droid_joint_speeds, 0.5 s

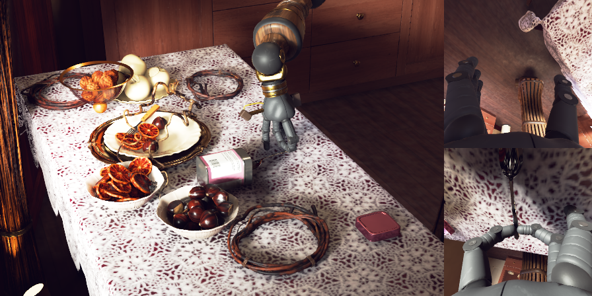R joints -12 55 98 68 -76 139, 414 -460 50, 8 26 -96, -70 -67 -24, 1, tips 0 -12 130, 23 82 143, 0 6 130, -23 91 139. L joints 50 0 59 0 -109 90, 699 236 194, 0 0 -100, 0 -100 0, 126, tips 0 76 145, 23 -74 147, 0 -74 147, -23 -74 147. Torso joints 796. Camera 1909 53 931, -80 -37 -48, -41 91 -2

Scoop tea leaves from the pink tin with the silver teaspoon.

[0.55, -0.38, -0.50, -0.59, -0.50, -0.35, 1.00, 0.000, 0.000, 0.000, 0.000, 0.000, 0.000, 0.000, 0.000, 0.000, 0.000, 0.000, 0.000, 0.01, -0.01, -0.01, -0.01, 0.00, 0.00, 0.00, 0.000, 0.000, 0.000, 0.000, 0.000, 0.000, 0.000, 0.000, 0.000, 0.000, 0.000, 0.000, 0.000]
